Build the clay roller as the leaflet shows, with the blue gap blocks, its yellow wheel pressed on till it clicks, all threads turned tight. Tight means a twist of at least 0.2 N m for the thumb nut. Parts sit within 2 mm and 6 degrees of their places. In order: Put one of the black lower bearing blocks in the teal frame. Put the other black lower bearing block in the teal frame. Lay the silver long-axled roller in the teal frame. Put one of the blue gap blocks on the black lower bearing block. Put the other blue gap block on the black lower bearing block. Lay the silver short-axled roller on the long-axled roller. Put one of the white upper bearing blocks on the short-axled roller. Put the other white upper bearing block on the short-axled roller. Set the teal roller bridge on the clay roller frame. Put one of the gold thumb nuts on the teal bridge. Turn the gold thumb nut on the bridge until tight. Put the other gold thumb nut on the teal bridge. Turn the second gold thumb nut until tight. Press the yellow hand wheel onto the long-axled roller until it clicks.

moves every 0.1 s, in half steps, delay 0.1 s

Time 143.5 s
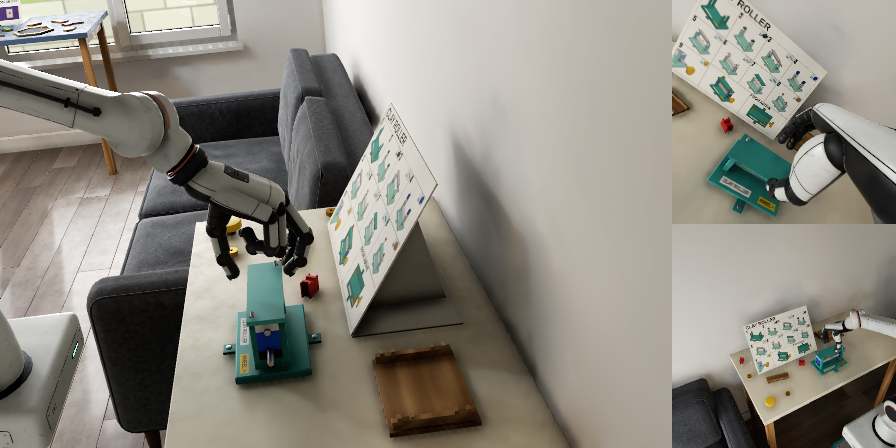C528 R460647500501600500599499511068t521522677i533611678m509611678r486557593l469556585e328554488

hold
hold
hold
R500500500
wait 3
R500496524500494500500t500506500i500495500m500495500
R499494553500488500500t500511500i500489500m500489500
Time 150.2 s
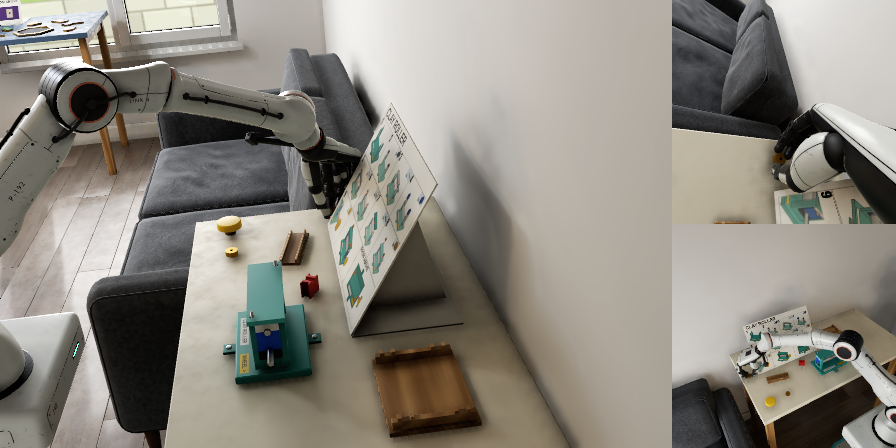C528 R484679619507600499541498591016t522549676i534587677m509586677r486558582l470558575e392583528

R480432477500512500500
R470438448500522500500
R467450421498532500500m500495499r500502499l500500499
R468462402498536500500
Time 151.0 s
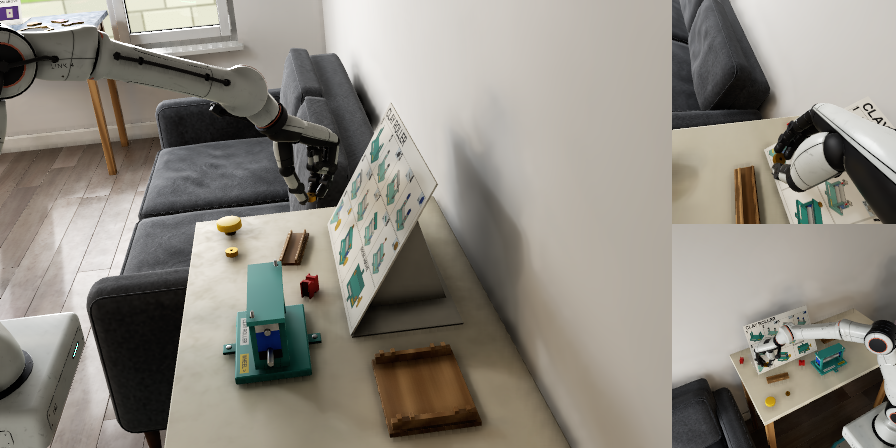C528 R475659591506600498572497570016t521549676i533587678m509586678r486561580l469559572e370561510

R477472394496538503500
R476472392496536501500
R476472392494536501500
R477472394494538503500
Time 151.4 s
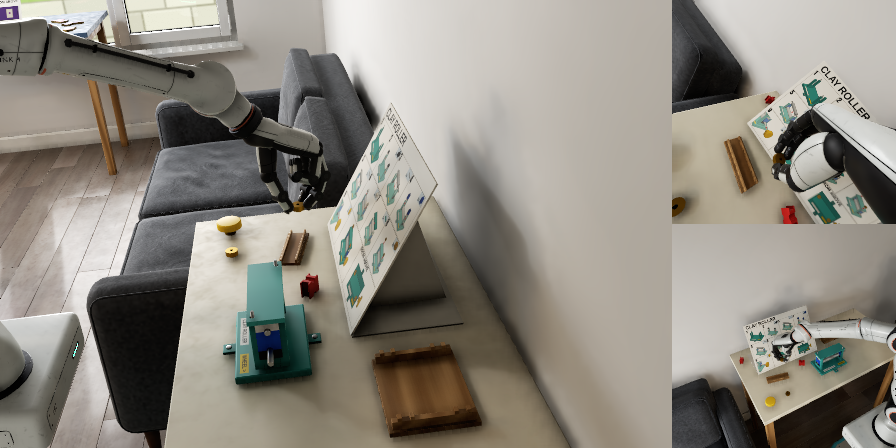C528 R469653568505600497588497547016t521549676i533587678m509586678r486561580l469559572e356555499

R477472394496538503500
R478472392496538501500
R479474394496538501500
R486478399496538503500
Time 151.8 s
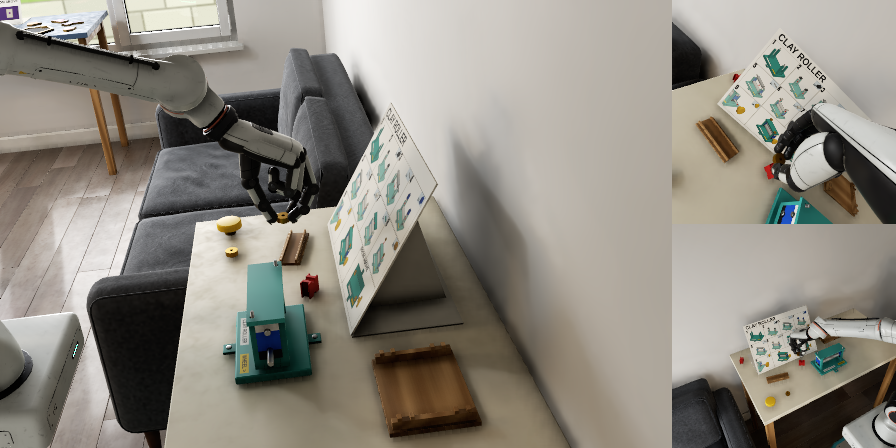C528 R464647545504600496598497520016t522549676i533587678m509586678r486561580l469559572e343553491

R492482402494538503500
R500494413494534503500
R503508426496530503500
R504522457496518501500
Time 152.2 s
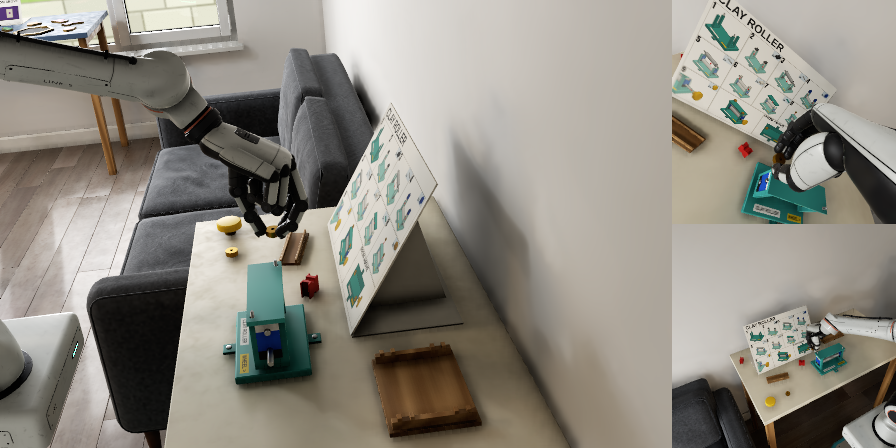C528 R462644525501600495600498492016t522549676i533587678m509586678r486561580l469559572e336553487

R501528484
R500522498
R500512500
hold
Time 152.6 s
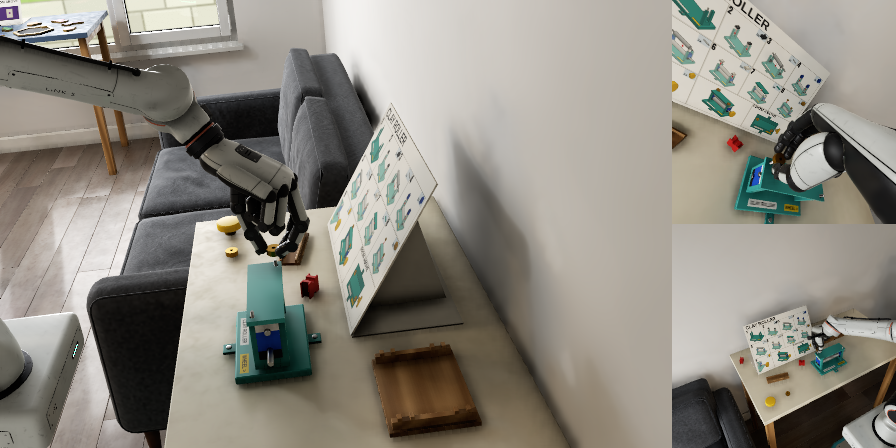C528 R463649519500600494599499484016t522549676i533587678m509586678r486561580l469559572e337553488

hold
hold
hold
R498500500498500498500
R498504500
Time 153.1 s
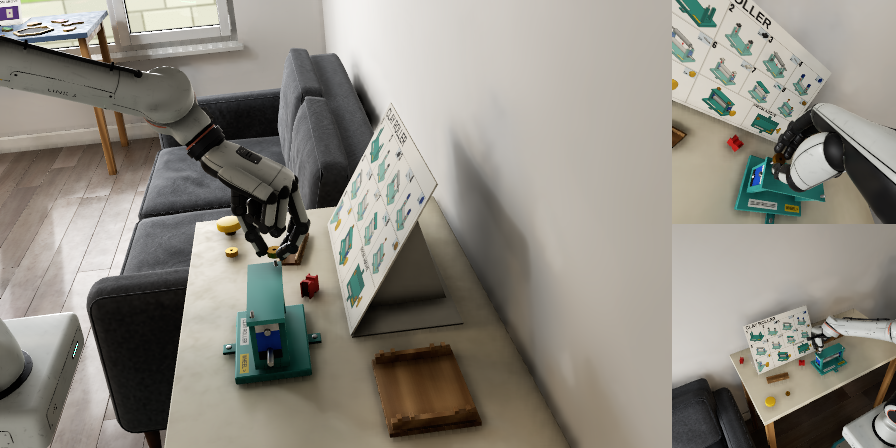C528 R463649519500600493599499485016t522549676i533587678m509586678r486561580l469559572e337553488

R498506500496500499500
R498506500
R498508500
R500510498
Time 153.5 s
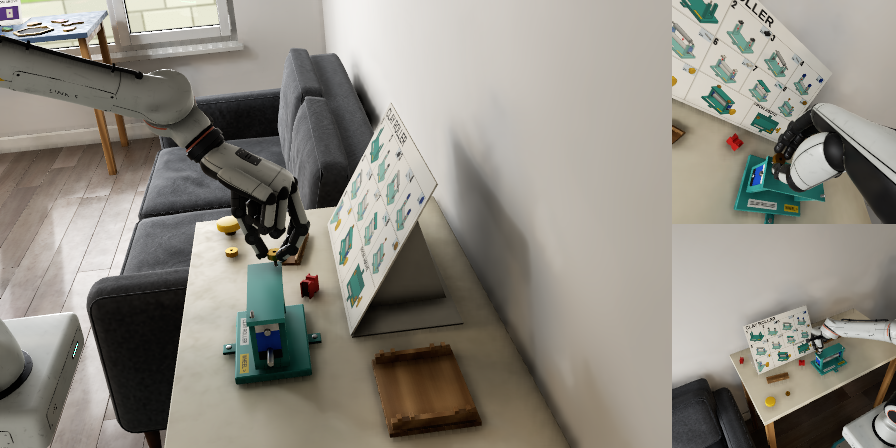C528 R462651520501600491599497484016t522549676i533587678m509586678r486561580l469559572e338553488

R500510498
R498506498
hold
R500500498
